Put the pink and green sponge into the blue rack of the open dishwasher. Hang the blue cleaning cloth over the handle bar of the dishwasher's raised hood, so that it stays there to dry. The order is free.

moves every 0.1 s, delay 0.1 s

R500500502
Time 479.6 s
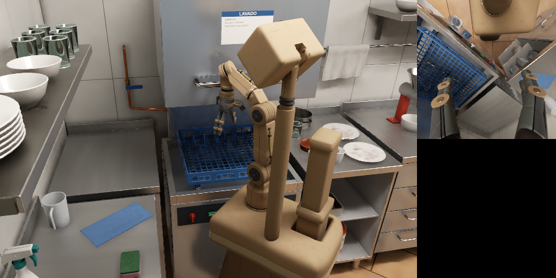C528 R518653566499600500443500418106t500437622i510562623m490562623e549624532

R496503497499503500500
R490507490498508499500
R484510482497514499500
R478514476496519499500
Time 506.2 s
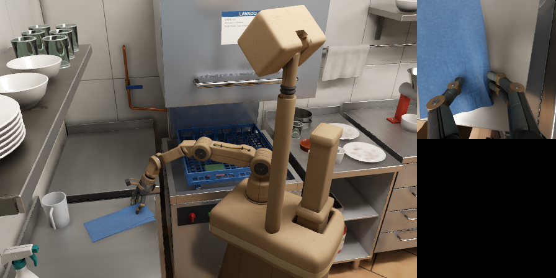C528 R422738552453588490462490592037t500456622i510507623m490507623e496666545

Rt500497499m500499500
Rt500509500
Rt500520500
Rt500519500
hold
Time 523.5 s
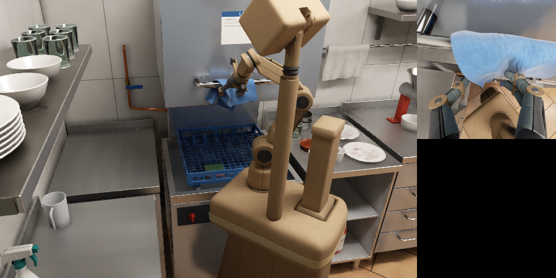C528 R521618566476574563594500535056t500465622i510535623m490535623e577608527

hold
R500503496497498498500t500495500i500505500m500505500
R501506491494496497500t500490500i500509500m500509500
R502508489493495497500m500509500
R502508489492495496500
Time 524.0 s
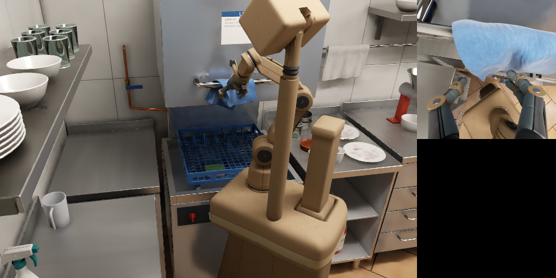C528 R522621562476579556592499540070t500457622i510542623m490542623e578608527

R501508489492495496500
R500508488492496496500
R501508488492496496500
R501508488493495496500
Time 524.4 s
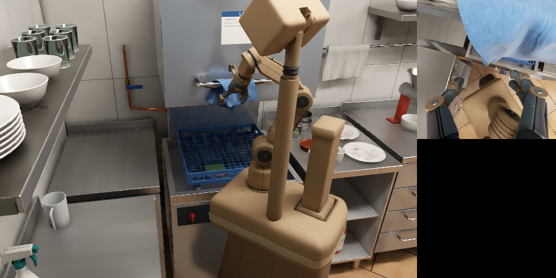C528 R522624556478586545589499546075t500455622i510544623m490544623e577608527

R502509488493495496500
R502508489492495497500
R501507490493496497500
R500505492495497497500
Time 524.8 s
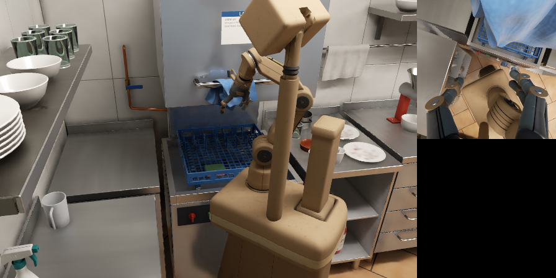C528 R523628550479592534585500553075t500455622i510544623m490544623e577608527

R500503497497498499500
hold
R500500502499500500500
hold
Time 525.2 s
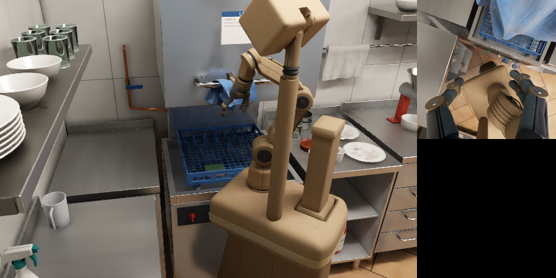C528 R523629549480593531584500554075t500455622i510544623m490544623e577608526

hold
hold
hold
hold
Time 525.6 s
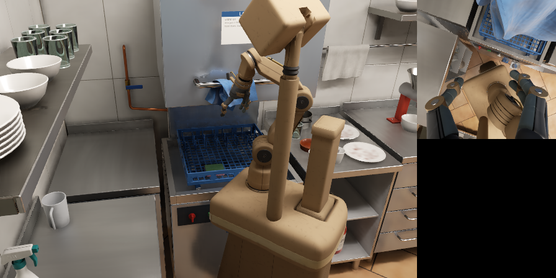C528 R523629549480593531584500554075t500455622i510544623m490544623e577608526

hold
hold
hold
hold
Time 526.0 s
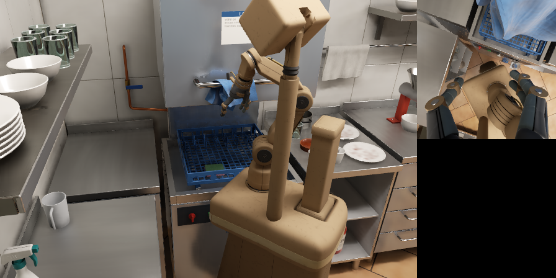C528 R523629549480593531584500554075t500455622i510544623m490544623e577608526

done
